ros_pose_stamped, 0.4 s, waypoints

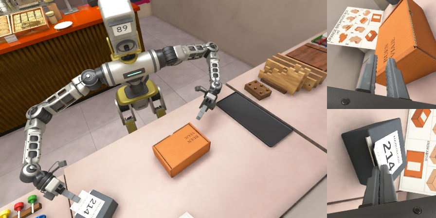R 542 -407 98, 57 59 -57, 40 41 82, 0. L 395 233 128, 58 -80 -17, -37 -7 -93, 15. Base. Camera 917 -79 829, -67 17 -72, 36 93 -12
right_pose: {position: {x: 0.5416, y: -0.4066, z: 0.0975}, orientation: {x: 0.335, y: 0.821, z: 0.427, w: 0.174}}
right_gripper: {position: 0.0000}
left_pose: {position: {x: 0.3945, y: 0.2328, z: 0.1280}, orientation: {x: -0.355, y: 0.677, z: -0.638, w: 0.090}}
left_gripper: {position: 0.0149}
base: {forward: 0.0000, left: 0.0000, turn_left: 0.000}

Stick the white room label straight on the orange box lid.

right_pose: {position: {x: 0.5466, y: -0.3971, z: 0.1595}, orientation: {x: 0.336, y: 0.821, z: 0.428, w: 0.174}}
left_pose: {position: {x: 0.3954, y: 0.2322, z: 0.1280}, orientation: {x: -0.354, y: 0.681, z: -0.635, w: 0.086}}
base: {forward: 0.0001, left: 0.0000, turn_left: 0.000}
